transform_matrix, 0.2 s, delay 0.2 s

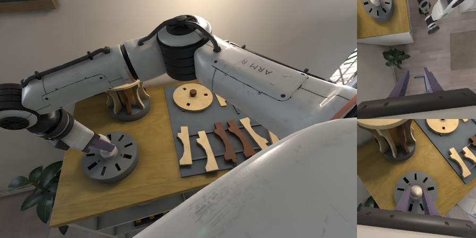R 482 11 95, 16 -30 -94, -90 -44 -1, 35. L 420 430 260, 0 0 -100, -96 29 0, 49. Base. Head -32 50. Camera 135 -41 534, 54 -34 -77, -53 -85 0
right matrix: 0.407 -0.900 0.159 0.482 -0.850 -0.436 -0.296 0.011 0.335 -0.014 -0.942 0.095; gripper: 0.035
left matrix: -0.290 -0.957 0.004 0.420 -0.957 0.290 0.001 0.430 -0.002 -0.003 -1.000 0.260; gripper: 0.049
base: 0.000 0.000 0.000
head: -0.562 0.874

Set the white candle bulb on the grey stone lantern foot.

right matrix: 0.408 -0.899 0.158 0.482 -0.850 -0.437 -0.295 0.011 0.334 -0.014 -0.942 0.095; gripper: 0.051
